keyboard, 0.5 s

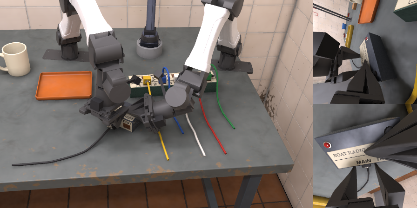R -98 743 780, -11 98 -16, 87 2 -49, 50. L -53 726 816, -92 38 -3, 38 92 13, 0. Camera 1598, 3 65 76, 100 -5 0

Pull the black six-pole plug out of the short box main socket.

R> d2 f16 s1 q1 L> a1 s2 k1
